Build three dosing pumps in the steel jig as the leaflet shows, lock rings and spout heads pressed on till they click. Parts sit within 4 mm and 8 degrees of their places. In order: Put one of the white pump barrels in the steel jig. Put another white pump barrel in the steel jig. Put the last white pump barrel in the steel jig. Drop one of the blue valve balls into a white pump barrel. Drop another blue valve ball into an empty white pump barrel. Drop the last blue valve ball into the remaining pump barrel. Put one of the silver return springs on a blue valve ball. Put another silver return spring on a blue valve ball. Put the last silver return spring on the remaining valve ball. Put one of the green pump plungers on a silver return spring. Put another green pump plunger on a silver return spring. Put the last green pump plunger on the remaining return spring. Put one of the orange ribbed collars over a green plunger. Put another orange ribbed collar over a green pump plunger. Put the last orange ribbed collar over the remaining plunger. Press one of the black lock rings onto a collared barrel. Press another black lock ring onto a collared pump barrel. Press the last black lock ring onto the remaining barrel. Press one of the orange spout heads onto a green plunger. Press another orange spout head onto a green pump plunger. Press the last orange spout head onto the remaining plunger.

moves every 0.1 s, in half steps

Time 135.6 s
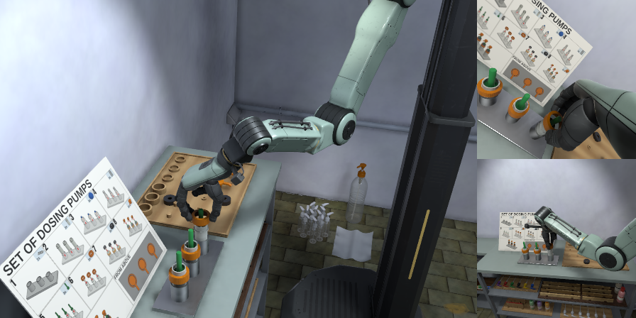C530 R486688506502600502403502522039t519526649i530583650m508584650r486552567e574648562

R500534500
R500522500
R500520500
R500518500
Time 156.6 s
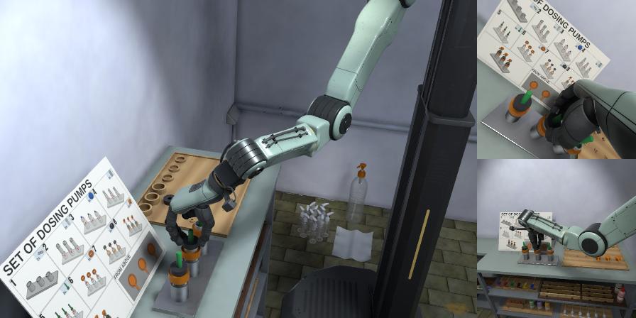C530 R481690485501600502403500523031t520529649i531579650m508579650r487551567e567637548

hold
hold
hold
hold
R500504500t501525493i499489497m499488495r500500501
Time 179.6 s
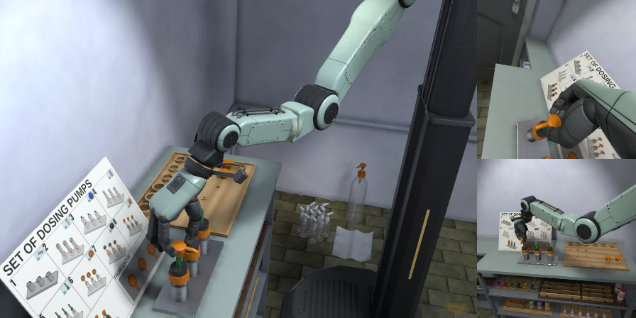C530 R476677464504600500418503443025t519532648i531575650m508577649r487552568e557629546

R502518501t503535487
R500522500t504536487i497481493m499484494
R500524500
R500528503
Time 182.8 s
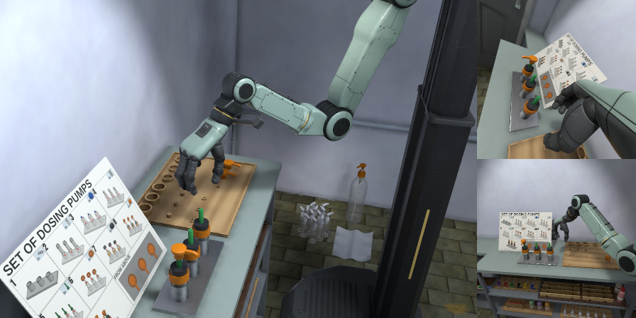C530 R487676528501600500421500439056t519519649i531593650m508593649r487548580e576655582

R518528609501498498500
R517528608501498498500
R515530606503496500500
R515532606
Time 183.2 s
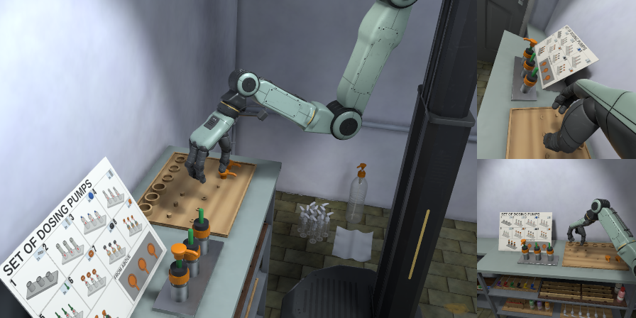C530 R490682552501600500423501437056t519519649i531593650m508593649r487548580e586659592

R516534605500498500500
R517534603500498500500
R517536603502498501500
R516538602
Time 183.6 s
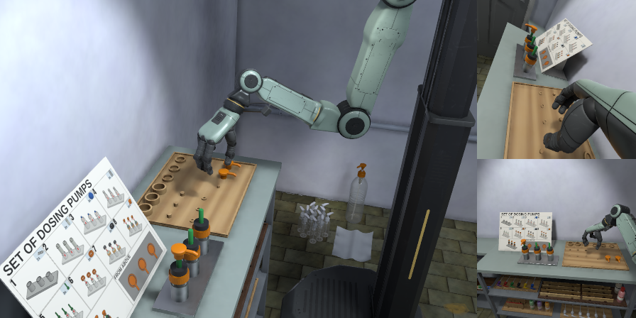C530 R494689572500600499423500436056t519519649i531593650m508593649r487548580e595661599

R514542601503498500500
R515544596
R514546584501498498500
R511544567500498500500
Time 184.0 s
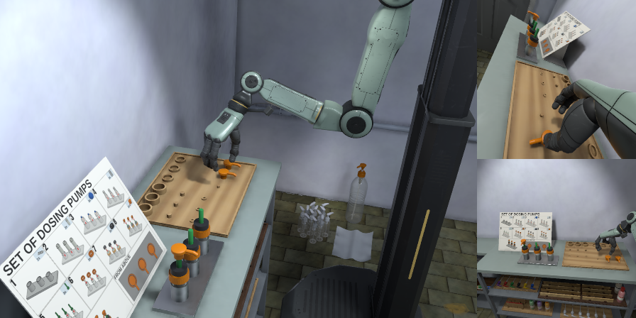C530 R497699592500600499424500434056t519519649i531593650m508593649r487548580e599661601

R506536543
R503528524
R501516508503500500500
hold
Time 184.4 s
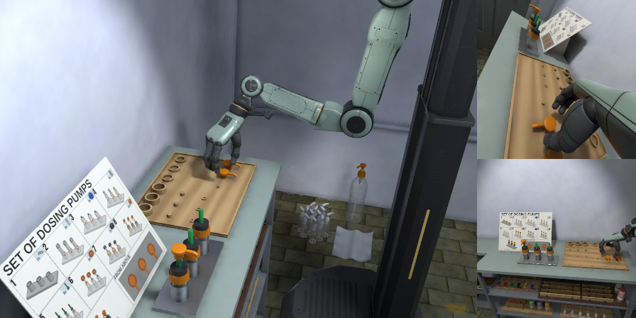C530 R498705599500600499425499434056t519519649i531593650m508593649r487548580e600661602

hold
hold
R500510500t500502500i500498500m500499500
R498520499t500506500i500495500m500495500
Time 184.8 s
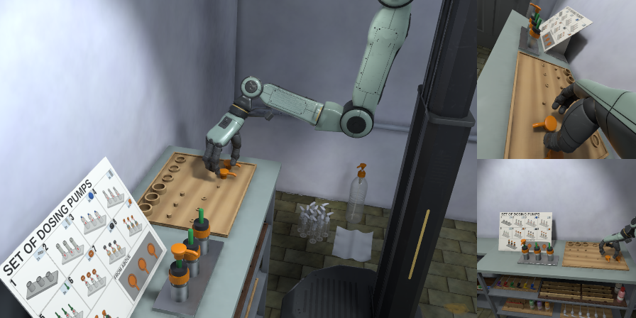C530 R498706599500600500425500434054t519520649i531592650m508593649r487548580e600661602

R498522499
R500516500t500505500i500495500m500496500
R500510500t500504500i500495500m500496500
R500506500t500504500i500495500m500496500
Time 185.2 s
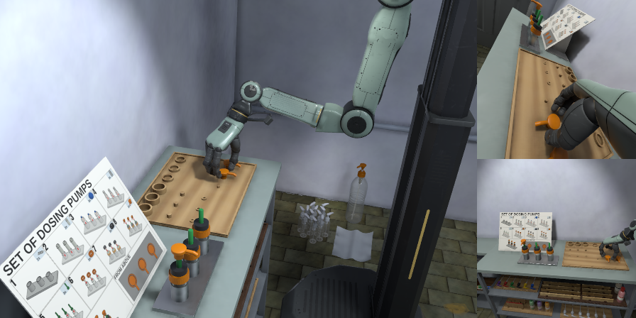C530 R498710599500600500425500434041t519526649i531585650m508587649r487548580e600661602

Rt500504500i500495500m500496500
Rt500504500i500495500m500496500
Rt500504500i500495500m500496500
Rt500504500i500495500m500496500
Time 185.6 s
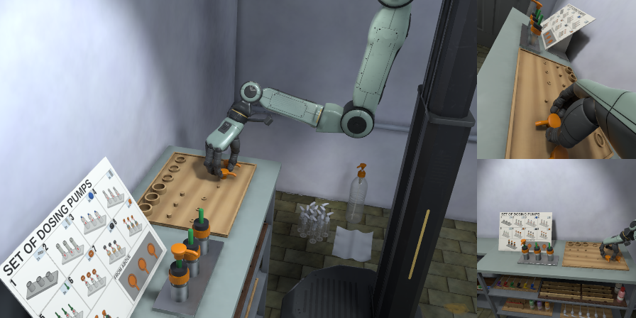C530 R498710599500600500425500434031t520530649i531579650m508581649r487548580e600661602

Rt500505500i500495500m500496500
Rt500499500i499500500m500496500
Rt500502499i499498499m500501500
Rt501508498i499496499m500499499r500500499
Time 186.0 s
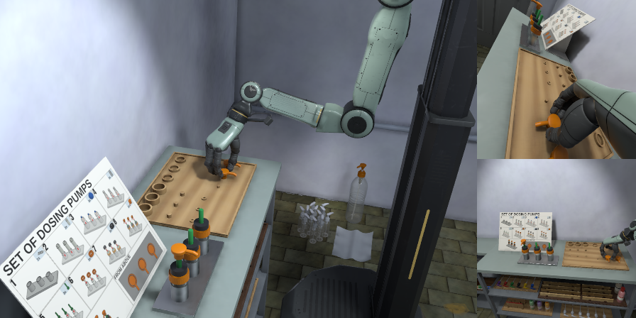C530 R498710599500600500425500434030t519530649i531578650m508580650r487548580e600661602

Rt501514497i499493499m500496499r500500496
Rt501515497i499492498m500494498
R500498500r500500496
R499482494i499492498m500494498r500500497
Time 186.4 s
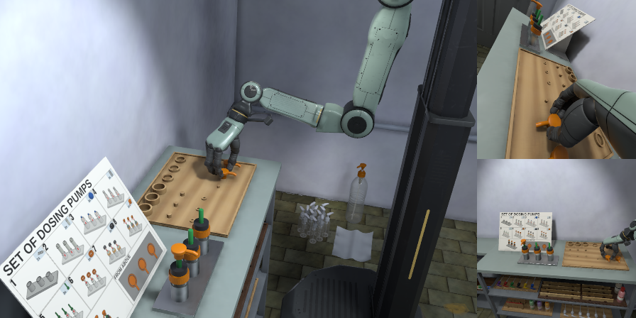C530 R498710599500600500425500434027t519532649i531577650m508579649r487548575e600661602

R497462483t502515497i499492498r500500497
R492450455r500501497
R491446427r500501497
R488448410t502515496m499493498r500501497
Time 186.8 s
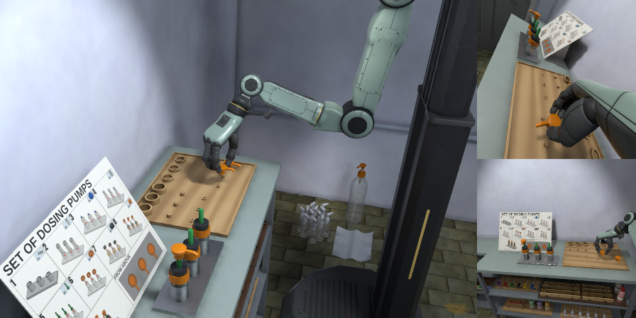C530 R497700589500600500425500434027t519533649i531577650m508579650r487549571e599661601

R486452402r500501497
R486454399
R486458399
R484460398i499491497r499502499
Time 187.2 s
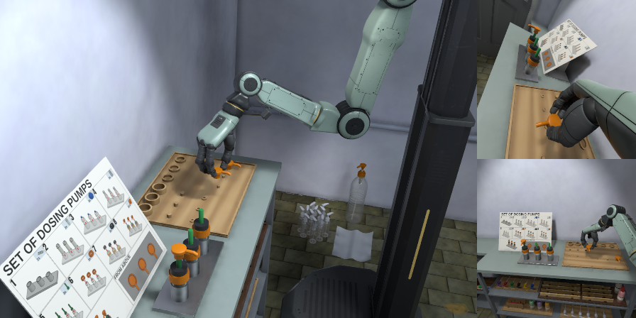C530 R493689565500600501425501434026t519533649i531577650m508579650r487550568e594661598

R484462398
R484464398
R485466396499498502500
R485466396
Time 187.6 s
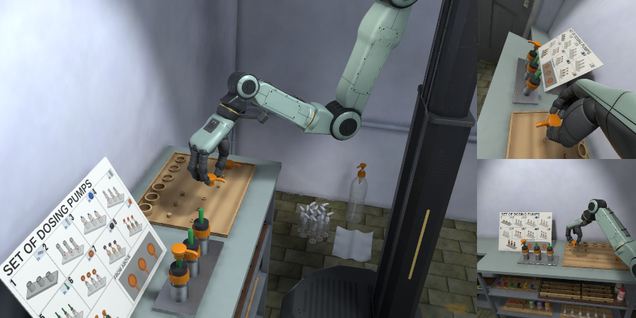C530 R490681541500600501425500434026t519533649i531577650m508579650r486552568e585658591

R485468396
R487470395
R485472394
R485474394
